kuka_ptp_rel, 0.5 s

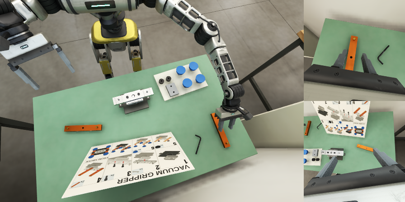R joints 87 48 -48 122 -97 101 44, 429 -155 348, 52 24 -82, 42 -91 0, 110. L joints 70 52 -74 44 -96 42 -6, 645 525 74, 63 7 -78, 9 -100 -2, 45. Torso joints 413. Base. Camera 690 119 762, -32 8 -94, 13 99 4

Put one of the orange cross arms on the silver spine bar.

R: PTP_REL {A1 -0.04, A2 -0.02, A3 -0.03, A4 0.03, A5 -0.05, A6 -0.02, A7 0.02}
L: PTP_REL {A1 -0.60, A2 -0.59, A3 0.59, A4 -1.59, A5 1.16, A6 -0.78, A7 -0.59}
L: GRIP(48.2)
